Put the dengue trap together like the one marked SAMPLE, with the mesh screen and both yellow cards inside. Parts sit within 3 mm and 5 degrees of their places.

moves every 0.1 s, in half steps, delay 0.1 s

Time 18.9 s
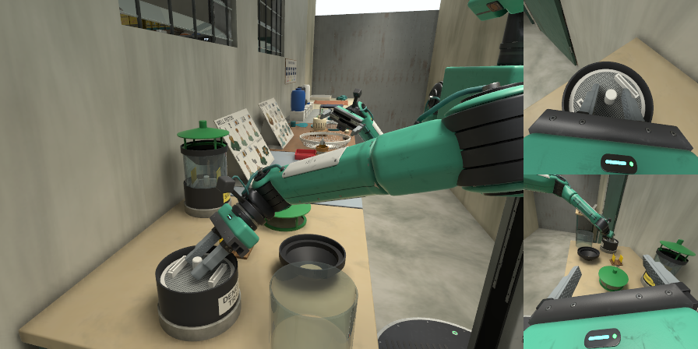C518 R564541514448506415421459546110e656606564 L466585372427560467458500591040e563515327

L520476507
L531460513
L541452520500502500530
L548458540500512500500
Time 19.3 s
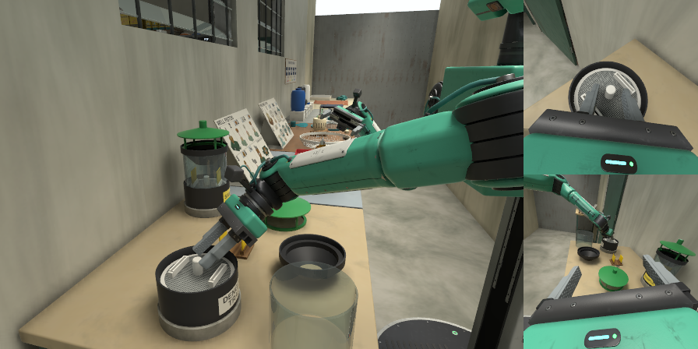C518 R564541514448506415421459546110e656606564 L472577375427560467459500591040e566512324

L555474562500522498500
L553488580500530498500e500484502
L550498590502534496500
L546506594502536496500
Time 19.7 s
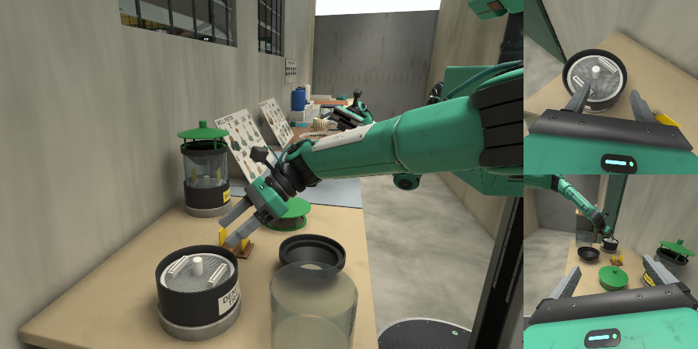C518 R564541514448506415421459546110e656606564 L483574391423561483478500598070e567508324

L544510596500538496500
L538520592500538498500
L532532589500536498500
L527544581500534496500
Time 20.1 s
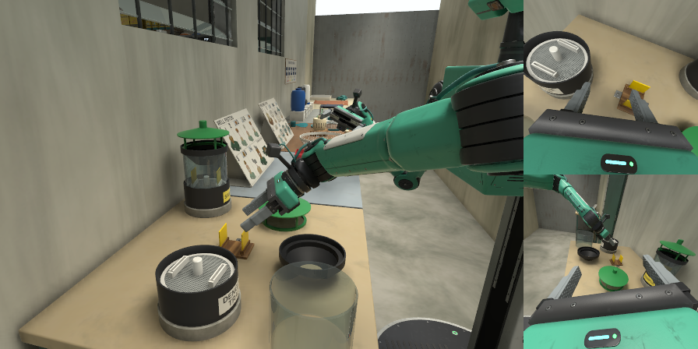C518 R564541514448506415421459546110e656606564 L491579411422563504506500600070e563511328

L523546571500532496500e479514525
L516536549502524498500e485512521
L509522530502516500500
L507512514
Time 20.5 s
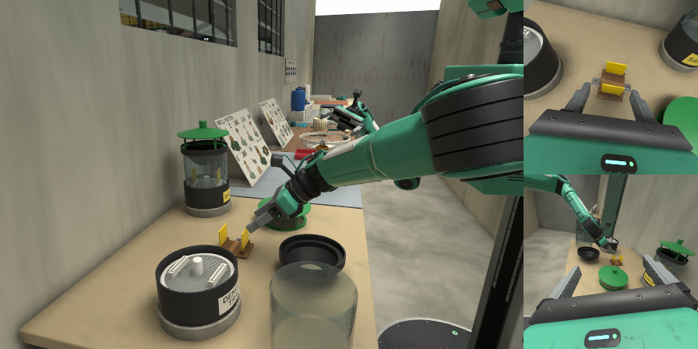C518 R564541514448506415421459546110e656606564 L494587423426564518524500597070e560514332

L504502504500502500500
L502498500
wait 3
L502498498
hold
L502496498
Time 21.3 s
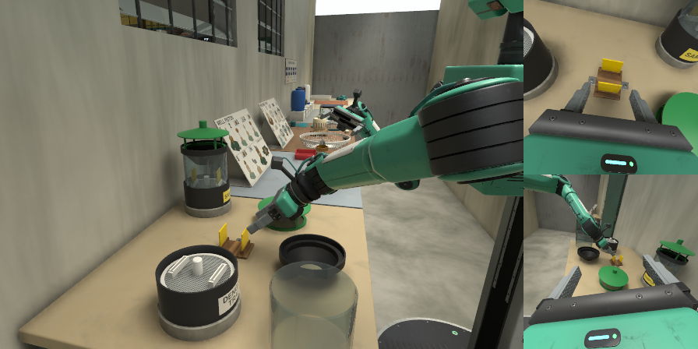C518 R564541514448506415421459546110e656606564 L494588423426564519525500597070e560514332

hold
hold
hold
L496508502
L488520503
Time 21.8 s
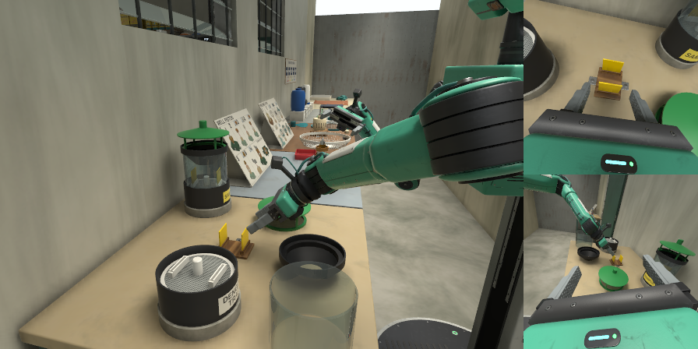C518 R564541514448506415421459546110e656606564 L494588423426564519525500597070e559514332

L478532505
L474538507
L476534507
L480528505
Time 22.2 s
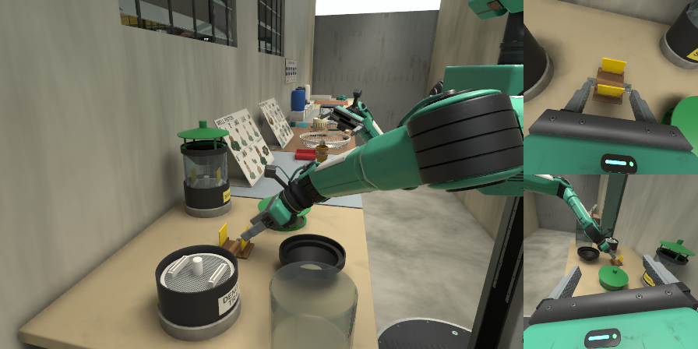C518 R564541514448506415421459546110e656606564 L489595425426564519525500597070e557519336

L484522503
L490518502
L496508502
hold
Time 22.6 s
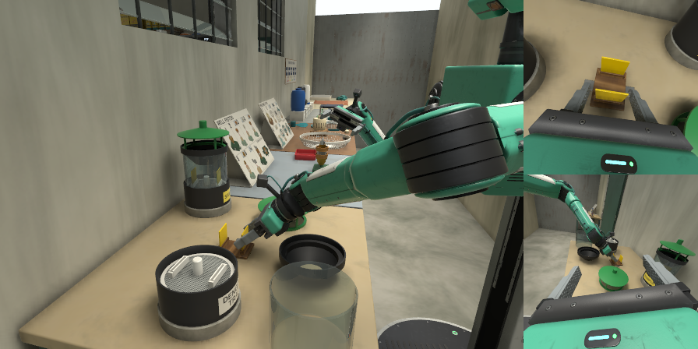C518 R564541514448506415421459546110e656606564 L485600425426564519525500597070e555521338

hold
L502498498500500500460
L500498498500500500460
L500498498500500500460
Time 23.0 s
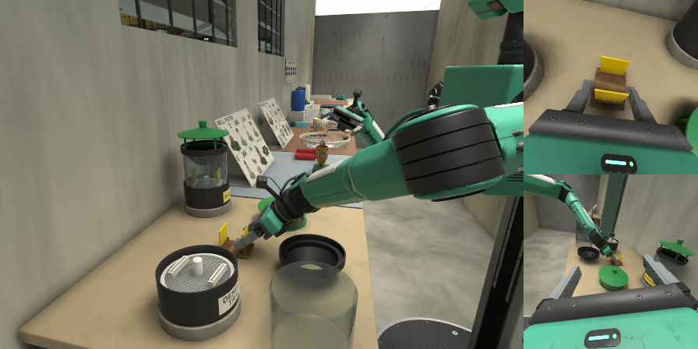C518 R564541514448506415421459546110e656606564 L485600426426564519525500597050e555521338

L502498500500500500460
L502498500500500500490
L502498500500500500490
L502498500500500500490
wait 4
L502486498
L502474498
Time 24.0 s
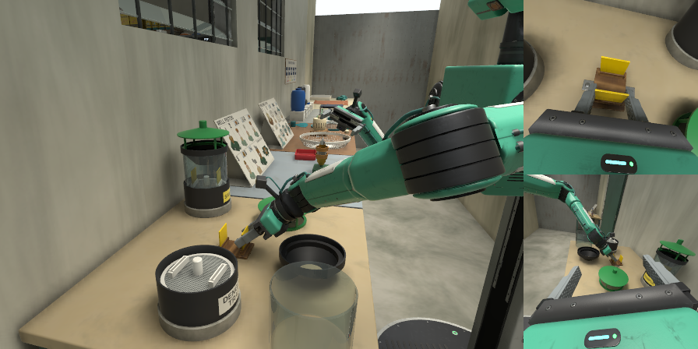C518 R564541514448506415421459546110e656606564 L485600426426565519525500597049e556521338

L502456500
L502446500
L502450500
L502466500
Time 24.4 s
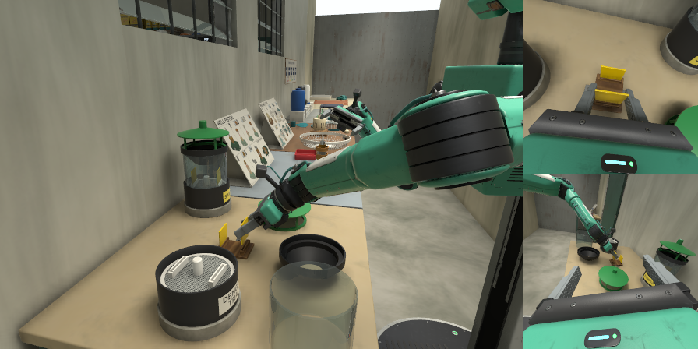C518 R564541514448506415421459546110e656606564 L485590425426564519525500597049e557515337

L500482500
hold
hold
hold
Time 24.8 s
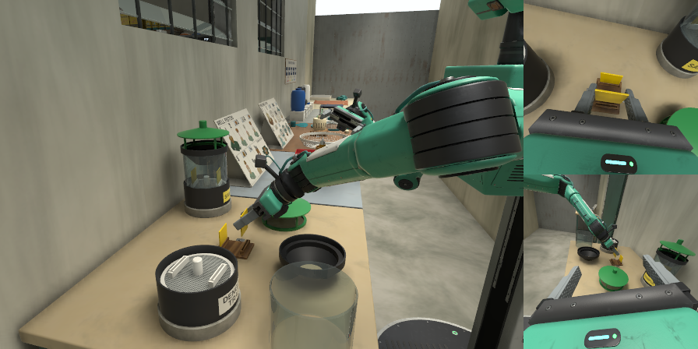C518 R564541514448506415421459546110e656606564 L485587426426565519525500597049e557514336

L498490492
L491480480
L480464463504502500500
L472450449506504500500e528466463
L465440437506504500500
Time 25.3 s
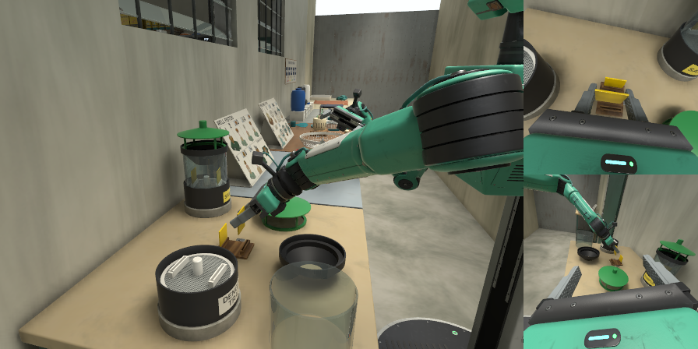C518 R564541514448506415421459546110e656606564 L483583422426564520525499597049e559511333

L459440430504504498500
L455446424506504498500
L453456420506502498500
L450470416506502498500e527500469
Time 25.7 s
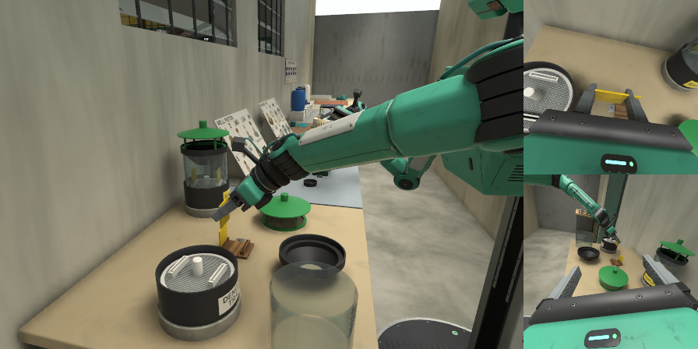C518 R564541514448506415421459546110e656606564 L473570405428564526529494596049e569502323

L448480414506504500500
L450494412506504500500e517512479
L452500416504504500500e511524483
L461516432504502500500
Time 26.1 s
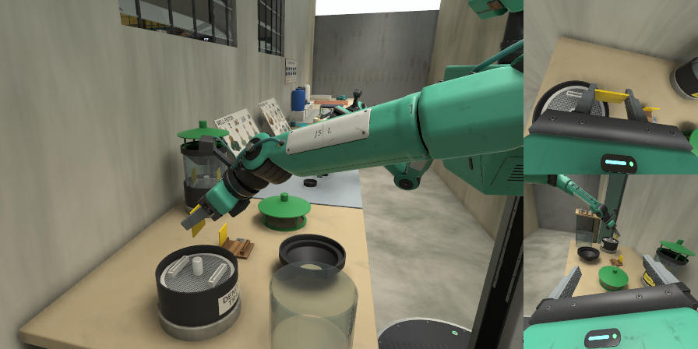C518 R564541514448506415421459546110e656606564 L461568386429564530531489594049e573505317

L472526453502502500500
L487530477
L498526494500500500500
L504514502
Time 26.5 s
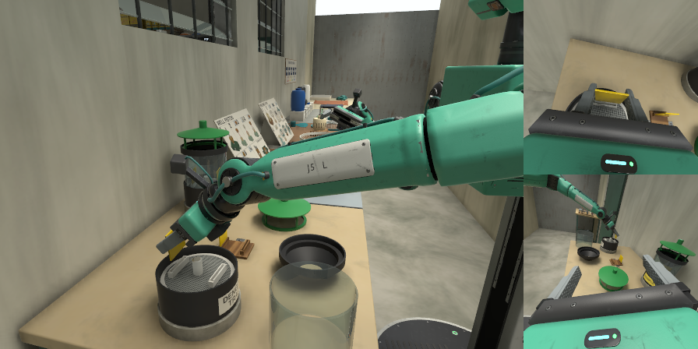C518 R563541514448506415421459546110e656606564 L456573377430564532532488594049e572509317

L504504502
hold
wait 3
L504496502
L504496504
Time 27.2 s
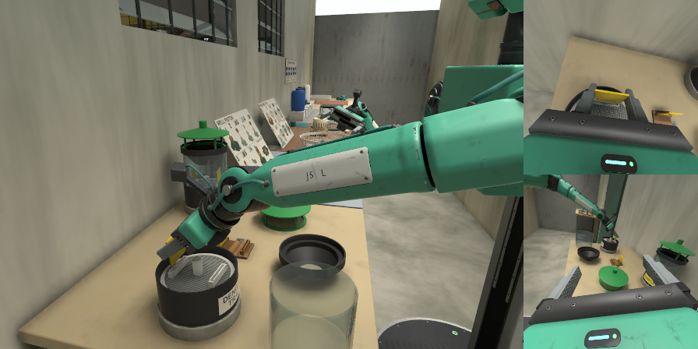C518 R564541514448506415421459546110e656606564 L456575377430564532532488594049e572509317

hold
hold
hold
L502500500
L502506500
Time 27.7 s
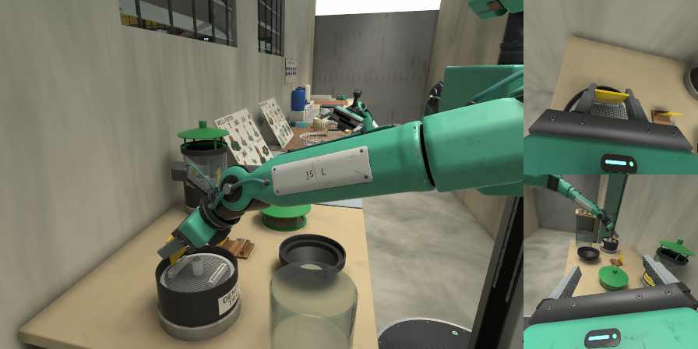C518 R564541514448506415421459546110e656606564 L456575377430564532532488594049e572509317

L502510502
L502508502
L502508500
L502506498
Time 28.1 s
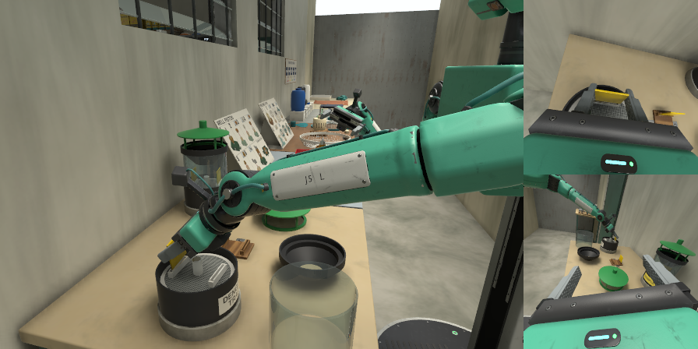C518 R564541514448506415421459546110e656606564 L456577377430564532532488594049e572511318

L500504494498500500500
L500502496496500500500
L502504500492500502500e490494510
L504506504488500505500e489492513
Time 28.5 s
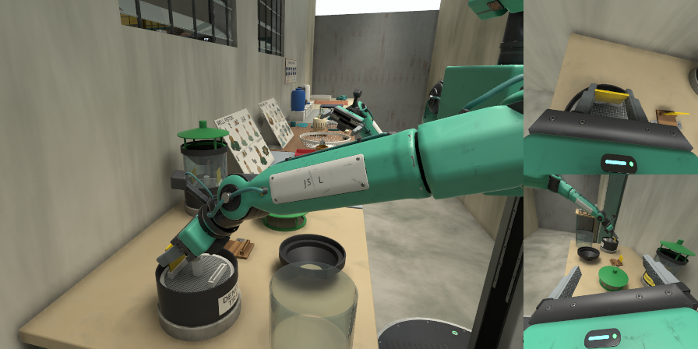C518 R564541514448506415421459546110e656606564 L456579377430564530532491594049e571510318

L504506506488500505500
L504506506490500504500
L504506504492500502500
L504504504494500502500
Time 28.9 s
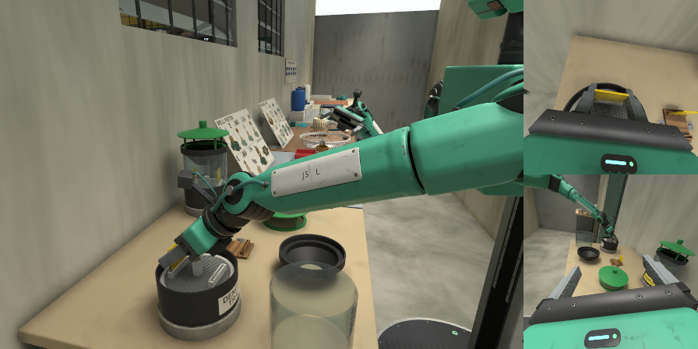C518 R564541514448506415421459546110e656606564 L456581378428565525532499595049e570510320

hold
hold
hold
hold
L502498500500500500517
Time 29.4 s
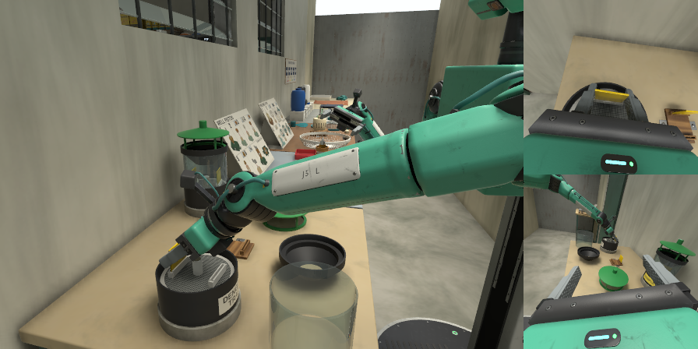C518 R564541514448506415421459546110e656606564 L456581378427564525532500595049e570510320

hold
L502498500
hold
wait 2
L510488498
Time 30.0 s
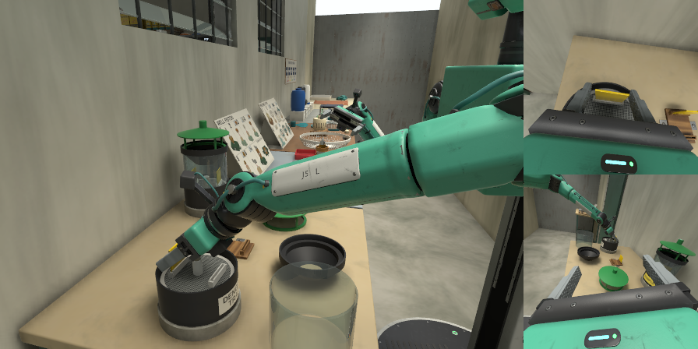C518 R564541514448506415421459546110e656606564 L456581378428564525532500595066e570510320

L518478495
L528462493
L536452490e525476479
L546450504
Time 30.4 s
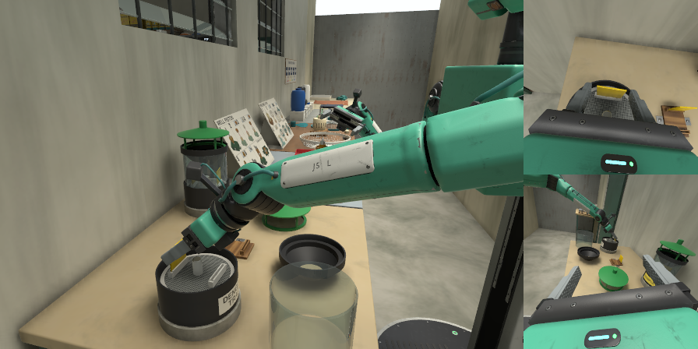C518 R564541514448506415421459546110e656606564 L461574376427564525532500595066e575507315

L553458522500498500504
L556478548500496500500
L553496574
L542514588500498502500
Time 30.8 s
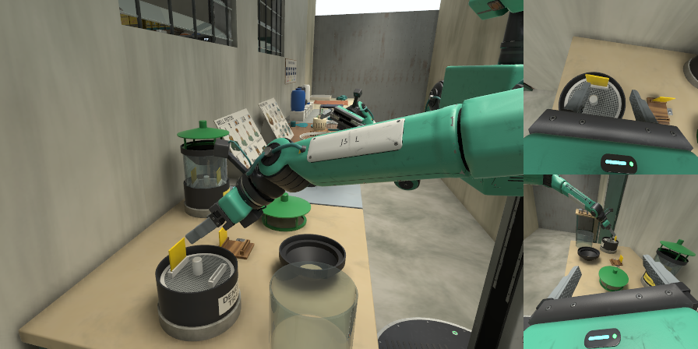C518 R564541514448506415421459546110e656606564 L473569386427564523531500595070e578507313

L528522593500496502500
L518530595502496502500
L514534595502496502500
L514538591500496502500
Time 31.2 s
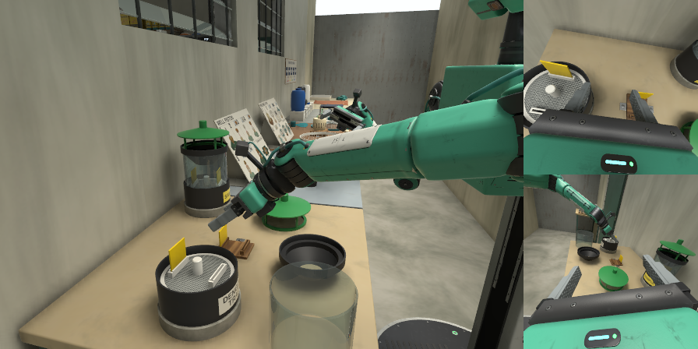C518 R563541514448506415421459546110e656606564 L477575406425563521528500596070e568511321

L514542589e447526564
L513542580500498502500e455528560
L513540568502498502500e462532554
L510530550502498502500e472526543
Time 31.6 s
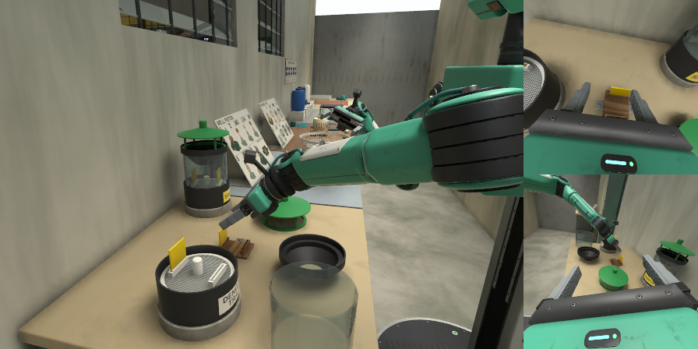C518 R564541514448506415421459546110e656606564 L479585423424562520526500597070e558518334

L507516528500498502500
L507506512
L504500504
hold
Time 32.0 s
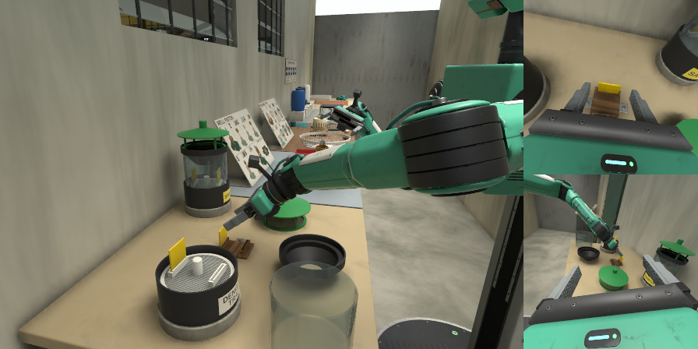C518 R564541514448506415421459546110e657606564 L480587427424562519525500597070e556519337

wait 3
L502498498
L500498496
hold
L502498498
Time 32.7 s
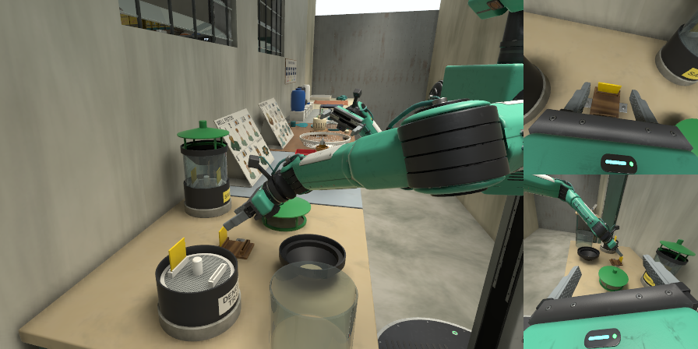C518 R564541514448506415421459546110e657606564 L479587427424562519525500597070e556519337

hold
hold
L496508500
L488520503
L478532507
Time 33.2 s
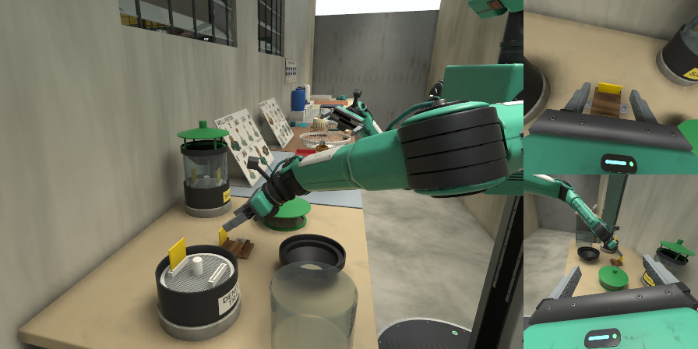C518 R564541514448506415421459546110e657606564 L478590427424562519525500597070e556521338

L474538507
L476536505
L480528505
L484520505
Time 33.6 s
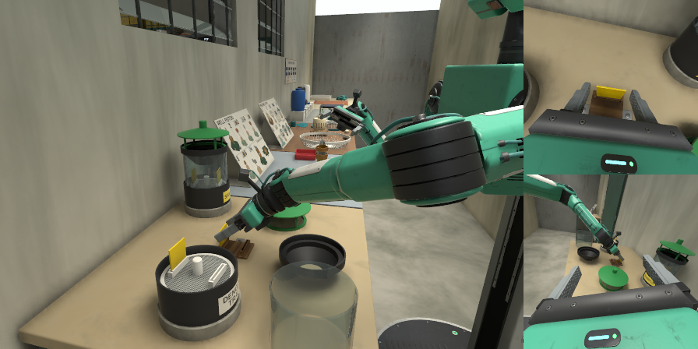C518 R563541514448506415421459546110e657606564 L473597429424562519525500597070e554525342

L488516503
hold
L500502500
hold
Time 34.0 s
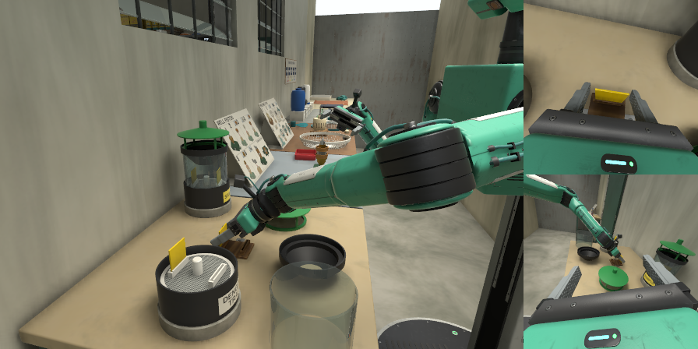C518 R564541514448506415421459546110e657606564 L471600429424562519525500597070e553527344

L502498500500500500460
L502498498500500500460
L502498498502500500460
L502498498502500500490
L502498500500500500490
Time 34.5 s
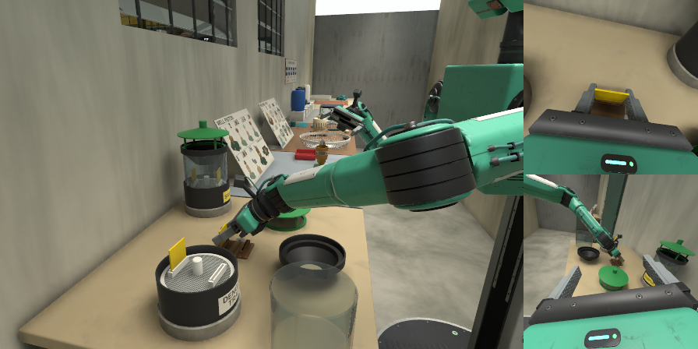C518 R564541514448506415421459546110e657606564 L471600429424562520525499597049e553527344

L502498500500500500490
hold
hold
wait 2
L502486500
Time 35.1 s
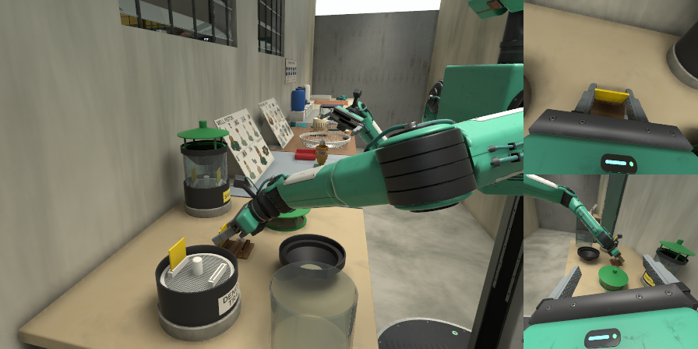C518 R564541514448506415421459546110e657606564 L471600429424562520525499597049e553527344

L502472500
L502456498
L502446498
L502450500
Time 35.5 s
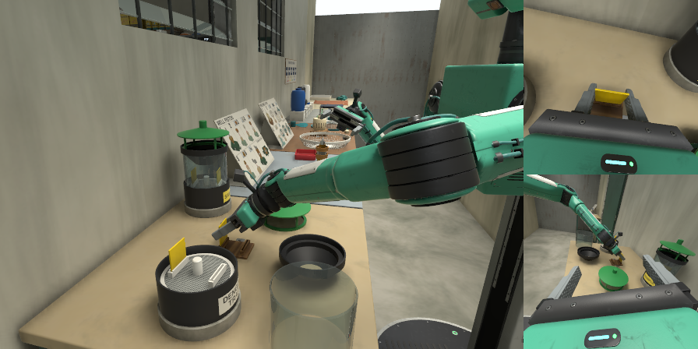C518 R564541514448506415421459546110e657606564 L471593429424562520525499597049e553522342

L502466500
L500484500
L500492500
hold
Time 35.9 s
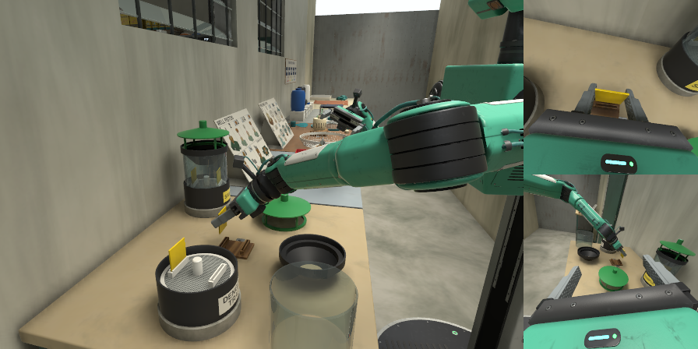C518 R564541514448506415421459546110e657606564 L471588429424562520525499597049e553520342

hold
L507492488
L513484473
L518470451502502500500
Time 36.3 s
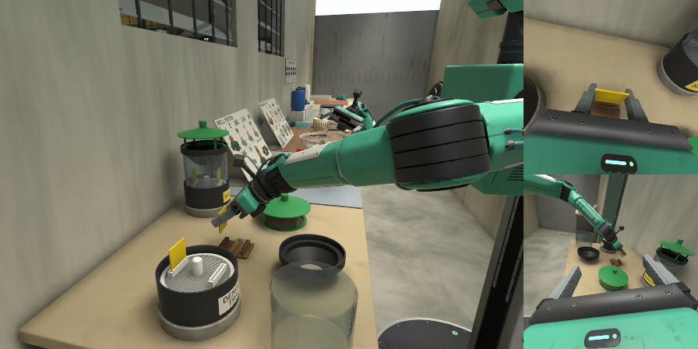C518 R564541514448506415421459546110e657606564 L472586427424562520525500597049e555519339

L523458435504502498500
L523448421506502498500
L518444413506504498500
L514444409504504498500e559464433
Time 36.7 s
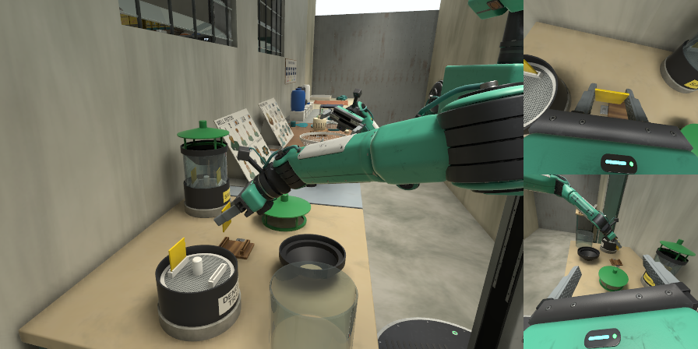C518 R564541514448506415421459546110e657606564 L476576411425562524527496596049e566513324

L510448407504504498500e561464439
L506458404506504498500
L502474400506504500500
L498490396504502500500
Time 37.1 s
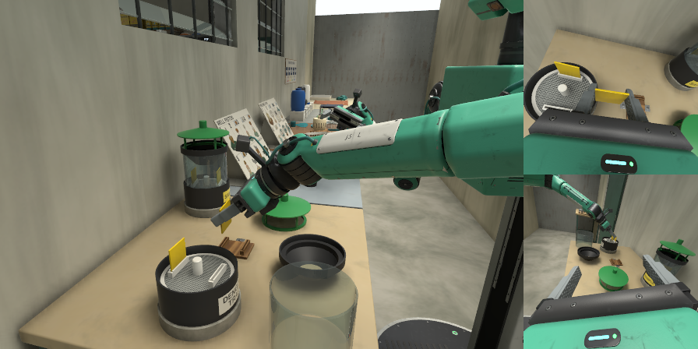C518 R564541514448506415421459546110e656606564 L478567390426561528530492595049e581508310

L494504398504502498500
L494518416504502498500
L495526438504502500500
L499532468
